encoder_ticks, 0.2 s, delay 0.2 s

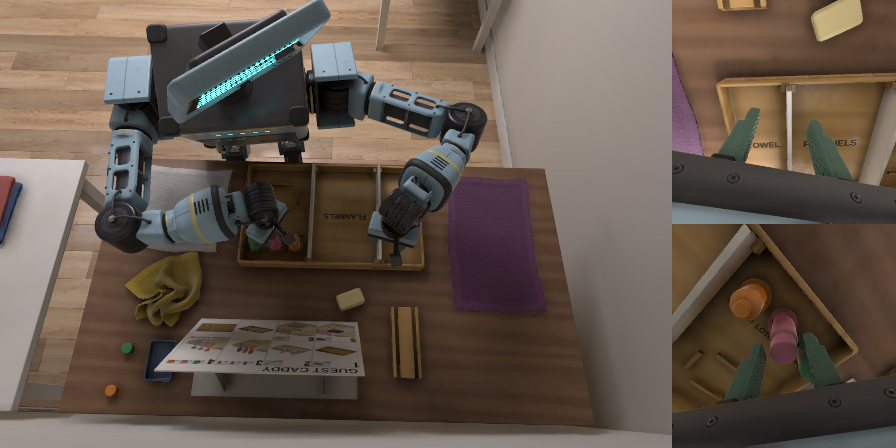R joints 118 7 -85 106 90 -96 46, 384 45 96, 0 0 -100, 80 -60 0, 42. L joints 128 65 -84 111 99 -101 25, 463 340 163, -1 0 -100, -38 -93 1, 52. Torso joints 370. Base. Camera 816 160 1157, -39 5 -92, 11 99 1
3393,2124,1085,3255,3075,960,2574,42,3503,2784,1088,3306,3169,898,2329,52,370,0,0,2048

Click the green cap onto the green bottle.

3408,2124,1102,3252,3094,946,2573,42,3503,2784,1088,3307,3169,898,2329,52,370,0,0,2048
